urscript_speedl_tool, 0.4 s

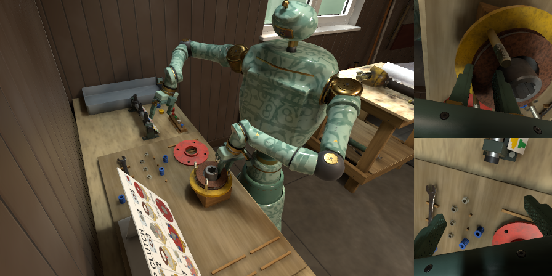R -193 634 1003, -33 94 -9, 56 27 78, 110. L 101 700 708, -24 97 7, -86 -18 -48, 28. Base. Camera 832, 3 61 79, 100 -5 0

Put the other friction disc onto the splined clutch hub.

speedl(in_tool([0.000, 0.000, 0.000, 0.00, 0.00, 0.00]), a=5) # right
rq_move(0) # right
speedl(in_tool([0.001, -0.007, 0.030, -0.01, 0.38, 0.07]), a=5) # left
rq_move(221) # left
set_base([0.000, 0.000, 0.000])
